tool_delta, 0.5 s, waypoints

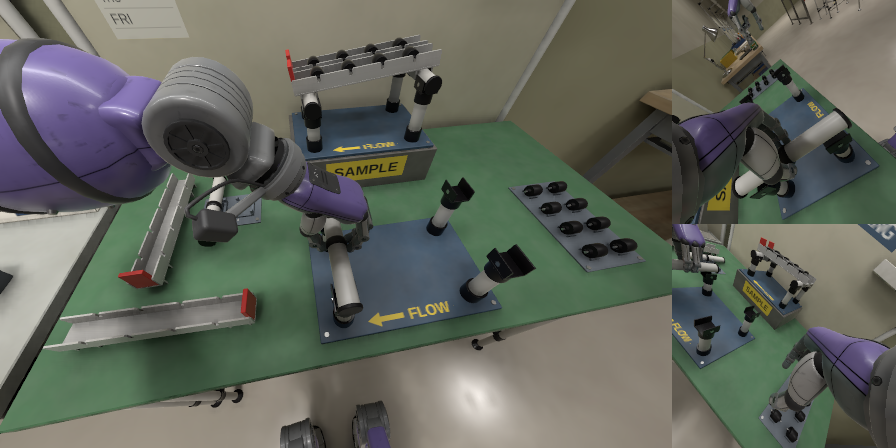R 450 181 174, 0 100 0, -48 0 88, 28, tips 15 17 124, 15 76 126, 6 43 74, -10 40 66. L 1 286 186, -1 100 4, -99 0 -16, 27, tips 16 -25 124, 24 -66 125, 6 -66 125, -10 -44 56. Base. Head -11 52. Camera 1278, 0 79 61, 100 0 0

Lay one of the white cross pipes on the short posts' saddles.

R500500500500500500499t500501500i500500500m500500500r500500500 L501500512500500500485t501486496i499506498m499509496r500500500 E500500
